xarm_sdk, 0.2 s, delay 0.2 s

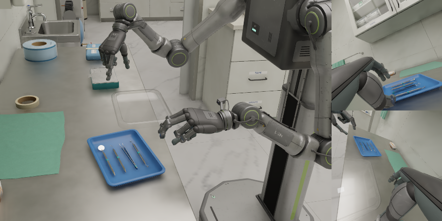R 679 -154 123, -8 2 -100, 66 75 -4, 84, tips 18 -13 147, 18 124 148, 7 52 89, -12 48 79, -26 46 71. L 567 324 92, 73 -13 -67, -68 -26 -69, 50, tips 18 -20 148, 28 -86 149, 7 -88 149, -12 -48 78, -26 -46 70. Camera 791 1208 666, -20 -86 -47, -98 21 3
right.set_servo_cartesian([678.9, -154.5, 123.0, -177.9, -3.9, 138.8])
right.set_gripper_position(622)
right.move_thumb(18.1, -13.3, 146.5)
right.move_index(18.3, 124.1, 147.6)
right.move_middle(7.2, 52.0, 88.7)
right.move_ring(-11.9, 48.0, 78.8)
right.move_little(-25.6, 46.3, 70.8)
left.set_servo_cartesian([567.1, 323.5, 92.0, -134.2, -15.9, -84.8])
left.set_gripper_position(369)
left.move_thumb(18.2, -19.7, 147.6)
left.move_index(28.0, -86.2, 148.9)
left.move_middle(7.3, -88.0, 148.6)
left.move_ring(-12.0, -47.5, 77.8)
left.move_little(-25.6, -46.4, 70.2)

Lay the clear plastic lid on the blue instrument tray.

right.set_servo_cartesian([667.0, -253.7, 149.3, -179.6, -1.0, 127.2])
right.move_thumb(18.2, -13.3, 146.5)
right.move_index(18.0, 123.4, 147.7)
right.move_middle(7.1, 51.7, 88.9)
right.move_ring(-11.9, 48.1, 78.8)
right.move_little(-25.0, 46.3, 71.2)
left.set_servo_cartesian([546.2, 283.9, 63.8, -115.5, -20.5, -89.3])
left.set_gripper_position(355)
left.move_thumb(18.2, -22.8, 147.9)
left.move_index(28.1, -88.4, 149.2)
left.move_middle(7.3, -89.2, 148.9)
left.move_ring(-12.0, -47.5, 79.0)
left.move_little(-24.5, -46.4, 70.2)
